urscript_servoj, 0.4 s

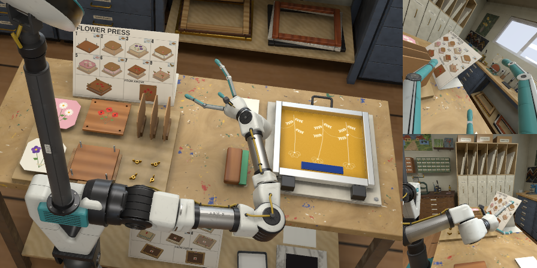R joints 19 78 -9 106 135 -30 30, 673 -344 219, 73 67 -13, 68 -73 9, 175, tips 0 -96 200, 83 48 200, -83 48 200. Torso joints 307. Base. Camera -742 -410 1695, 62 3 -78, 12 -99 6
servoj([0.3385, 1.3566, -0.1509, 1.8545, 2.3591, -0.5267, 0.5304])
rq_move(0)
set_thumb([0.000, -0.096, 0.200])
set_index([0.083, 0.048, 0.200])
set_middle([-0.083, 0.048, 0.200])
set_torso([0.307])
set_base([0.000, 0.000, 0.0000])

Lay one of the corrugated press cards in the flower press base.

servoj([0.5566, 1.2289, -0.2320, 1.6983, 2.3593, -0.9166, 0.3316])
set_base([0.000, 0.000, -0.0001])
